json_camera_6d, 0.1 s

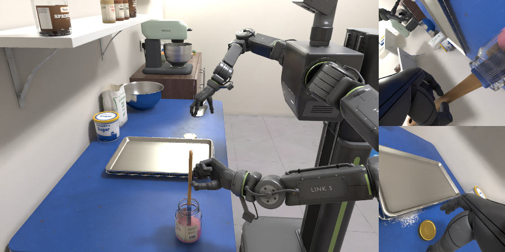R 60 -58 1248, -3 91 42, -90 16 -40, 80, tips 13 -7 104, 20 84 106, 5 86 105, -8 34 55, -18 33 49. L -1 137 711, -98 10 -15, 18 43 -89, 5, tips 14 -26 91, 15 -51 91, 5 -37 57, -8 -34 51, -18 -34 46. Camera 599, 0 -91 -42
{"right": {"position": [0.060, -0.058, 1.248], "rotation": [0.426, 0.391, -0.816, -0.904, 0.158, -0.396], "gripper": 0.080, "thumb": [0.013, -0.007, 0.104], "index": [0.020, 0.084, 0.106], "middle": [0.005, 0.086, 0.105], "ring": [-0.008, 0.034, 0.055], "little": [-0.018, 0.033, 0.049]}, "left": {"position": [-0.001, 0.137, 0.711], "rotation": [0.022, 0.898, 0.440, 0.179, 0.429, -0.885], "gripper": 0.005, "thumb": [0.014, -0.026, 0.091], "index": [0.015, -0.051, 0.091], "middle": [0.005, -0.037, 0.057], "ring": [-0.008, -0.034, 0.051], "little": [-0.018, -0.034, 0.046]}}

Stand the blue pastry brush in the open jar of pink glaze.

{"right": {"position": [0.060, -0.058, 1.248], "rotation": [0.426, 0.391, -0.816, -0.904, 0.158, -0.396], "gripper": 0.079, "thumb": [0.013, -0.007, 0.105], "index": [0.020, 0.086, 0.105], "middle": [0.005, 0.086, 0.105], "ring": [-0.008, 0.034, 0.055], "little": [-0.018, 0.033, 0.049]}, "left": {"position": [-0.002, 0.158, 0.719], "rotation": [0.024, 0.898, 0.439, 0.184, 0.427, -0.885], "gripper": 0.000, "thumb": [0.014, -0.029, 0.090], "index": [0.015, -0.049, 0.091], "middle": [0.005, -0.037, 0.057], "ring": [-0.008, -0.035, 0.051], "little": [-0.018, -0.034, 0.045]}}
